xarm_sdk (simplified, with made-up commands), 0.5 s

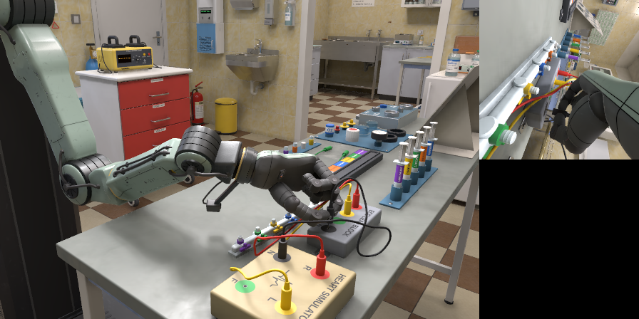R 753 229 60, 90 3 -43, 1 99 11, 0, tips 23 46 127, 25 71 129, 8 54 76, -13 52 68. Base. Camera 1053 -318 375, -66 68 -33, 72 70 1
arm.set_servo_cartesian([752.8, 228.8, 60.2, 166.2, 63.7, 166.7])
arm.set_gripper_position(0)
arm.move_thumb(22.9, 45.8, 127.4)
arm.move_index(24.7, 71.4, 128.8)
arm.move_middle(8.1, 54.1, 75.8)
arm.move_ring(-13.4, 52.1, 67.7)
base.move(0.0, 0.0, 0.0)

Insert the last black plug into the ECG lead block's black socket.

arm.set_servo_cartesian([752.7, 229.1, 55.3, 166.2, 63.7, 166.8])
arm.set_gripper_position(2)
arm.move_thumb(24.9, 60.9, 119.3)
arm.move_index(27.6, 57.5, 121.8)
arm.move_middle(8.2, 53.6, 76.0)
arm.move_ring(-13.4, 52.2, 67.7)
base.move(0.1, 0.0, 0.0)
